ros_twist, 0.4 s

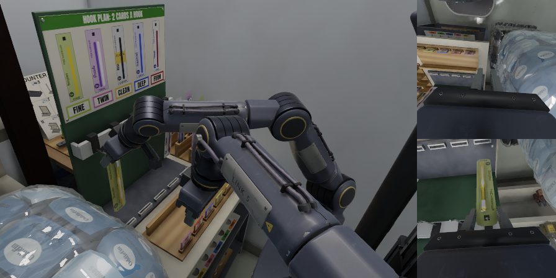R 607 144 280, 63 0 -78, 0 100 0, 45. L 314 191 282, 21 0 -98, 0 100 0, 17. Base. Camera 124 518 721, 39 -75 -54, -86 -50 8

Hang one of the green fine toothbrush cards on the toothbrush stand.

right_twist: {linear: {x: 0.068, y: 0.002, z: -0.019}, angular: {x: 0.03, y: -0.07, z: 0.01}}
right_gripper: {position: 0.038}
left_twist: {linear: {x: 0.000, y: 0.000, z: 0.000}, angular: {x: 0.00, y: 0.00, z: 0.00}}
left_gripper: {position: 0.017}
cmd_vel: {linear: {x: 0.000, y: 0.000}, angular: {z: 0.000}}
